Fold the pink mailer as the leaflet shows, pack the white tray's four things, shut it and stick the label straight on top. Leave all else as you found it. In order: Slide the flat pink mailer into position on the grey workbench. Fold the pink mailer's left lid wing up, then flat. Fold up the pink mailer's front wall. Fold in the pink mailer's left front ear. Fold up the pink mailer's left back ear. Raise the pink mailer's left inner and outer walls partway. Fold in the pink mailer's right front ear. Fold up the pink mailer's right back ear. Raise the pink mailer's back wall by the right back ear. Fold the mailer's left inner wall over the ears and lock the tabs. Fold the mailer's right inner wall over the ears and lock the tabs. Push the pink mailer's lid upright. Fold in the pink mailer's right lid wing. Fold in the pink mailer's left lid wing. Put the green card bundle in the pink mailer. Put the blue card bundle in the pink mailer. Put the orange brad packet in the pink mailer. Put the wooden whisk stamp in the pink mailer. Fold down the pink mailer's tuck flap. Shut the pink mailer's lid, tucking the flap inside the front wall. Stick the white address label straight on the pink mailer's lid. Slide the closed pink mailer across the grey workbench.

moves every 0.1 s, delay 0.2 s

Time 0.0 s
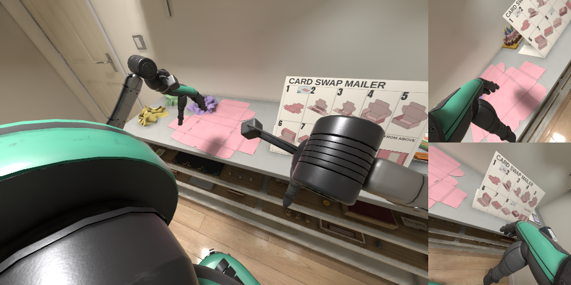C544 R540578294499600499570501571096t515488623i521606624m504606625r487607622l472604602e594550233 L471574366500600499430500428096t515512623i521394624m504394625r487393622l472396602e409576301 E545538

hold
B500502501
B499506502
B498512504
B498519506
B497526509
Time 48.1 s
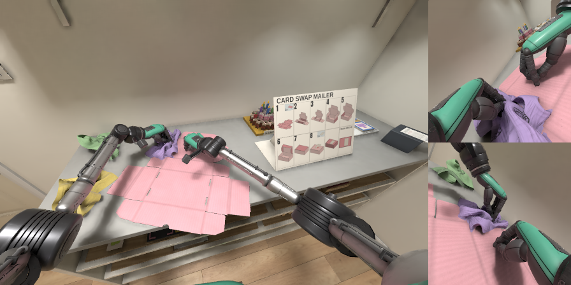C541 R470620372474592530443460572000t514556619i523556627m504556625r488551622l472553609e562585286 L445617385528592528447539425000t515450622i523442628m505462619r488453622l473451609e419580272 E494533

L500524501t504477487i495529488m500498502
L500528501t505474484i495532486m500499501
L500528501t506471481i495534484m500500501
Lt506469480i494535484m500501500
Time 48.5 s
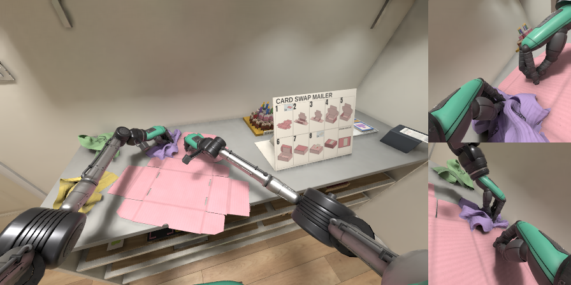C541 R470620373474592530443460572000t514556619i523556627m504556625r488551622l472553609e561585288 L445619386529591530448541425000t515449621i523441628m505462619r488453622l473451609e420581274 E494533

R499504505499500500500 L499505505499500500500
hold
hold
hold
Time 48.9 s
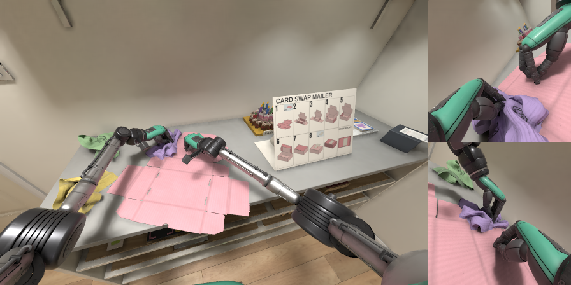C541 R470619372473592530443460572000t514555620i522553626m504553624r488551622l472553609e562585286 L445618386529591530448541425000t515449621i524441628m505462619r488453622l473451609e420580272 E494533

hold
hold
hold
R501496501t506522485i496479489m500491495r500502500l500502500 L500508500
R500487501499501499500t503502497i498496497m500503499r500509500l499510501 L500509500
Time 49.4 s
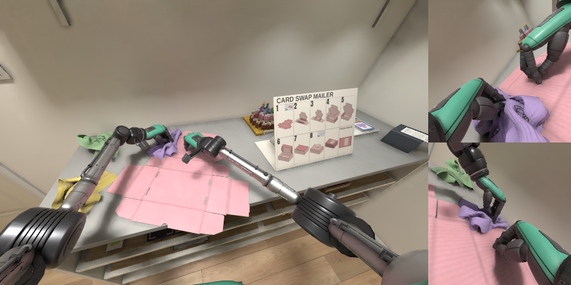C541 R470620372474592530443460572000t514555620i522552626m504554625r488551622l472553609e562585286 L445618386529591530448541425000t515449621i524441628m505462620r487453622l473451609e420580272 E494533

R496480502497505501500t501474505i499517501m500513501r500520501l499519501 L500511499
R492482501493509502500t501462505i499526500m500518501r500523500l500521500 L500512499
R488488501491513502500t501465505i499521500m500521501r500515499l501513499 L500513499
R487493502490515502500t500481501i499512499r500509499l501509499 L500515499
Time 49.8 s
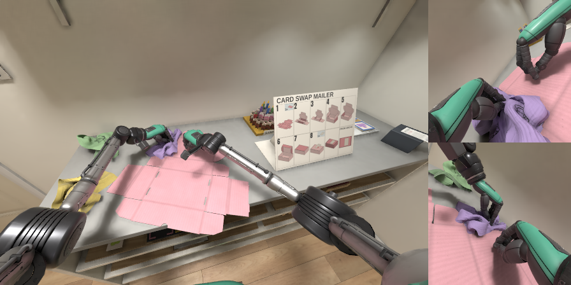C541 R469614372474592528446462575002t514543622i522560626m504561625r487566623l471568611e559584287 L445618386529591530448542426000t515449621i524441628m505462620r487453622l473451609e420580273 E494533

R487496503489516502500l501505499 L500516499
R487497503489515503500r500502500 L500517499
R486497503489515503500 L500518500
R486498503489516502500e474489505 L500519500
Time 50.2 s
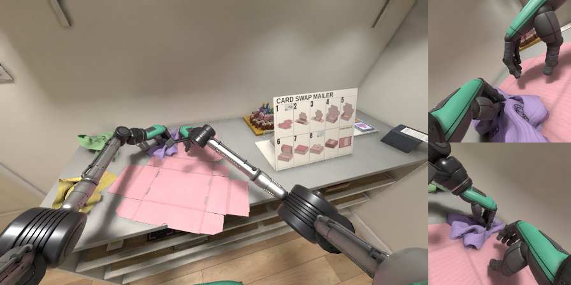C541 R465610372476595519465473590047t515516624i521578625m504578625r487578622l472580609e549583288 L445618386529591531448542426000t515448621i524441628m505462620r487453622l473451609e420580273 E494533

R485499504489516502500e476484507 L500520499
R485503504490514502500e479482508
R487510504494509502500e486484507
R490516504497505501500e493489505
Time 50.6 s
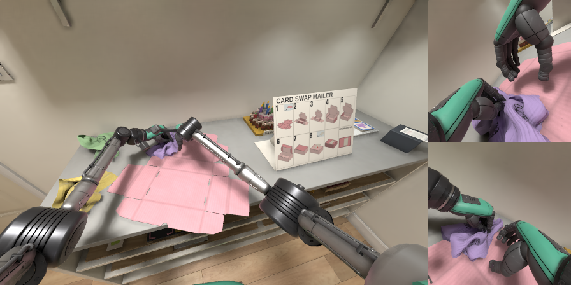C541 R459609372476597510487487598047t515515624i521578625m504578625r487578622l473580609e538577291 L445618387529590531448542426000t515448621i524441628m505462620r487453622l473451609e420580273 E494533

R495517504e497494503
R498517503e500499502
R499516503e502499501
R500515503e501500501
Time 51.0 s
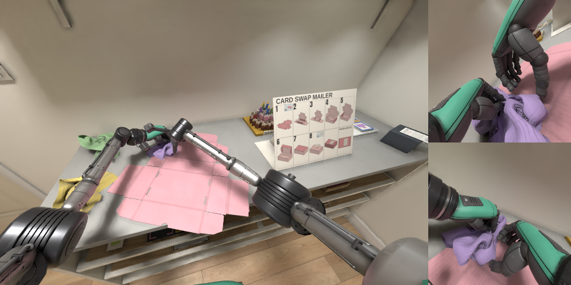C541 R455614373475597508494491599047t515515624i521578625m504578625r487578622l473580609e536574292 L445619387529590531448542426000t515448621i524441628m505462620r487453622l473451609e420580274 E494533

R500510503e501500501
hold
hold
hold
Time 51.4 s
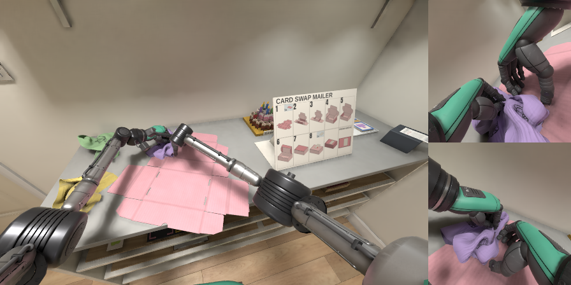C541 R455618373475597508494490599047t515515624i521578625m504578625r487578622l473580609e537574293 L445619387529590531448542426000t515448621i524441628m505462620r487453622l473451609e420580274 E494533

R498504503499499500500t500505500i500496500m500496500r500495500l500495500
R496503503498498501500t500506500i500495500e500496502
R495502503498498502500m500496500r500495500l500495500e501495503
R496502503499499502500t500505500i500496500m500496500r500495500l500495500e502495503
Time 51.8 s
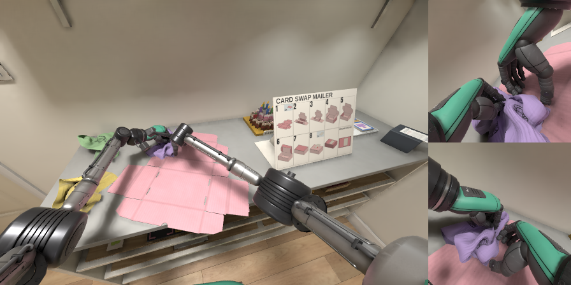C541 R455618373475597506492492599041t515518625i521575625m504575625r487575622l472576609e537573293 L445619387529590531448542426000t515448621i524441628m505462620r487453622l473451609e420580274 E494533

R497502503t500504500i500496500m500496500r500495500l500495500
Rt500504500i500496500m500496500r500495500l500495500
Rt500505500i500496500m500496500r500495500l500495500
Rt500505500i500495500m500496501r500495500l500495500
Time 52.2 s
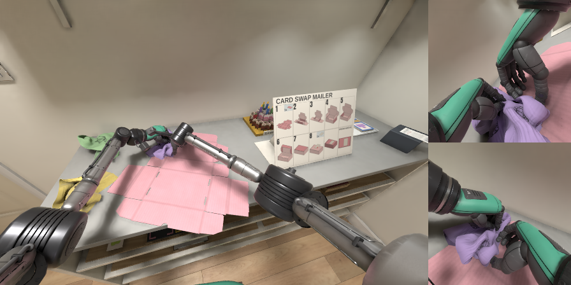C541 R454618373473596506492492599032t515524625i521571625m504570625r487569622l472570609e537572294 L445619387529590531448542426000t515448621i524441628m505462620r487453622l473451609e420580274 E494533

Rt500505500i500495500m500496501r500495500l500495500
Rt500505500i500495500m500495500r500495500l500495500
Rt500505500i501494500m500494500r500495500l500495500
Rt500505500i501494500m500494500r500495500l500495500
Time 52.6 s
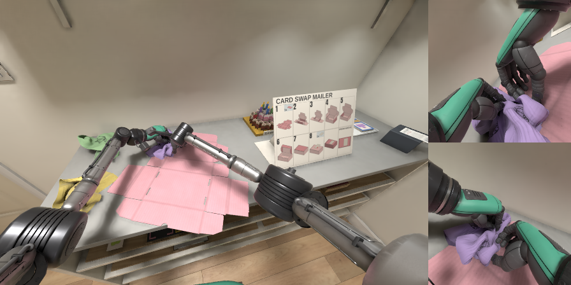C541 R454618373473596506492492599021t515530625i520567626m504565626r487562622l472564609e537572294 L445619387529590531448542426000t515448621i524441628m505462620r487453622l473451609e420580274 E494533

Rt500505500i500493500m500494500r500495500l500495500
R498503502t500505499i500492499m500494499r500495500l500495500
Rt500505500i500491499m500494500r500494500l500495500
R498501502t500505500i500491499m500495500r500494500l500495500
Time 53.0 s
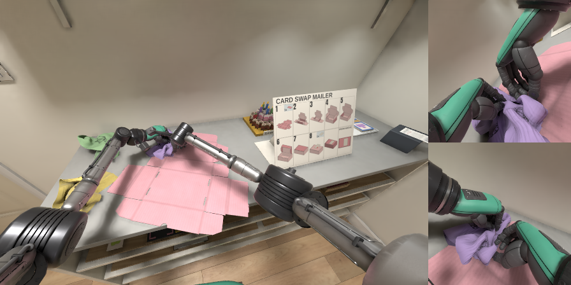C541 R454618373473596506492492599008t515536624i521561626m504557625r487556622l472558609e537572294 L445619387529590531448542426000t515448621i524441628m505462620r487453622l473451609e420580274 E494533

R498499503i500492499m500495500r500494500l501495500e502495504
R498497504t500505500i500493499m500494500r500495500l501495500e503493505
R499496504t500506500i500493499m500494500e503493505
R499496503t500507500i500493499e502494504
